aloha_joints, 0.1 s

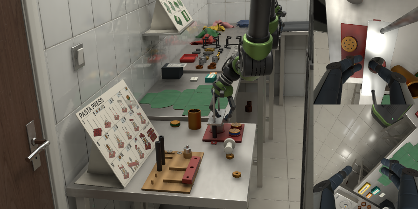R joints 85 11 115 -29 -96 -141, 66 -680 1109, 0 0 -100, 70 71 0, 67, tips 0 -41 145, 12 43 147, -12 43 147. L joints -76 12 69 -41 -78 -98, 260 -200 860, 0 8 -100, 100 1 0, 15, tips 0 16 145, 12 -16 146, -12 -16 146. Torso joints 787. Base. Camera 37 1556 1522, 26 -91 -32, -96 -26 -7
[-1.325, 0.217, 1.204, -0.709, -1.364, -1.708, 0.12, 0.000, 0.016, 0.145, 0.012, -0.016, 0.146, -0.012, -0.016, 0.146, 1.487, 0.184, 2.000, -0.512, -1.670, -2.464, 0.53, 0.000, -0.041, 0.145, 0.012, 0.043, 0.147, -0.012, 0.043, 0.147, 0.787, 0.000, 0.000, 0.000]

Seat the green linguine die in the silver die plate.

[-1.326, 0.208, 1.251, -0.704, -1.393, -1.732, 0.13, 0.000, 0.017, 0.146, 0.012, -0.015, 0.146, -0.012, -0.015, 0.146, 1.487, 0.184, 2.000, -0.512, -1.670, -2.464, 0.47, 0.000, -0.041, 0.146, 0.012, 0.042, 0.147, -0.012, 0.042, 0.147, 0.787, 0.000, 0.000, 0.000]
